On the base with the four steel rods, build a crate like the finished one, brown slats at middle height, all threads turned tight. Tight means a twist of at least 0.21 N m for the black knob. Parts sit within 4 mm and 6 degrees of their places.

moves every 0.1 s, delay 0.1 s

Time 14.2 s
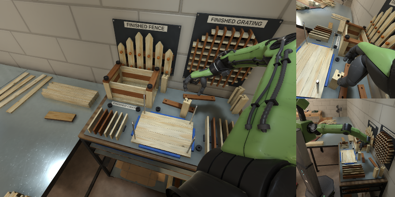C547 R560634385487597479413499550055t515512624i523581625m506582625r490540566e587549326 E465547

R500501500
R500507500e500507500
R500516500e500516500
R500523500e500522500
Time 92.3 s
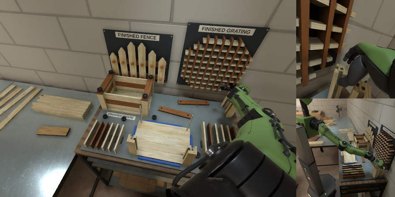C547 R637662409513587547585466540054t515512625i524582625m506581625r490540566e587601311 E465547

R499504502499500501500
R499504502
R499504501499499500500
R499503501499499500500
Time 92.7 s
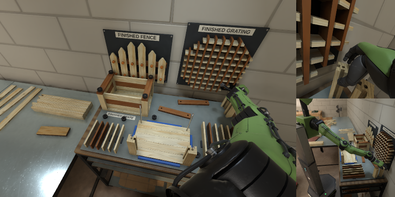C547 R636664409512588546586468540054t515512625i524582625m506581625r490540566e584602314 E465547

R499503501
R500502500500500501500
R500502500
R499502501
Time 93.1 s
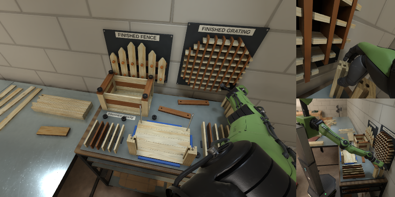C547 R636665410511588546585468541054t515512625i524582625m506581625r490540566e582601316 E465547

hold
R500500500500500500500
hold
Rt500506500i500495500m500495500
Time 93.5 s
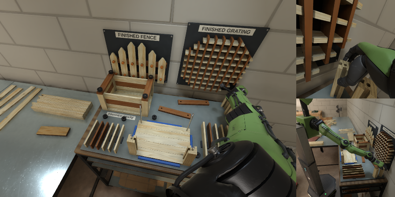C547 R636666410510589545586469541054t515512625i524582625m506581625r490540566e581601317 E465547

hold
Ri500495500m500495500
Rt500505500i500495500m500495500
Ri500495500m500495500
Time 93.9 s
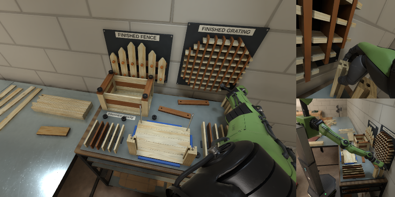C547 R636666410510589545586469541044t515518625i524577625m506576625r490540566e581601317 E465547

Rt500504500i500495500m500495500
Rt500505500i500496500m500495500
Rt500500499i500499500m500495500
Rt500504499i500499500m500499499
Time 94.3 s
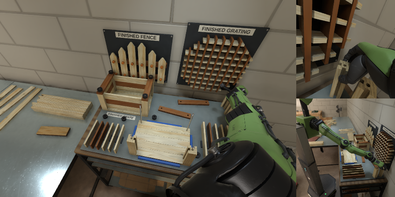C547 R636665410510589545586469541036t515521625i524572625m506571626r490540566e581601317 E465547

Rt500509498i500497499m500497498r500501498
Rt501515497i499495499m500496498r500500497
Ri499495499m500495498r500500497
Ri499494499m500494498r500500497
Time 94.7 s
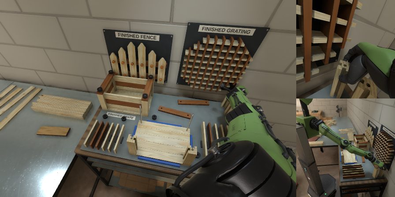C547 R636666410510589545586469541033t515523624i523571625m506570625r490540564e581601317 E465547

Rr500500497
Rr500500497
Rr500500497
hold
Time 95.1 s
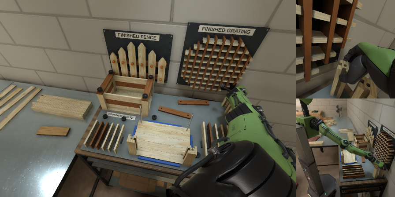C547 R636666410510589545586469541032t515524624i523571625m506570625r490540559e581601317 E465547

Rr500501497
R500498500
R499497499500501499500
R499497499r500501499
R499497498500500499500
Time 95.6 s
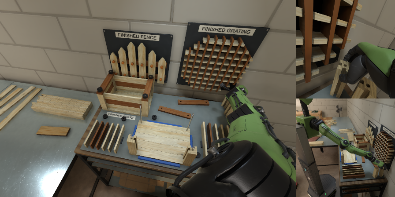C547 R636665410511589545586468541032t515524624i523571625m506570625r490542557e582602315 E465547

R500497498500500499500
R500497498
R500496498501500499500
R499494497
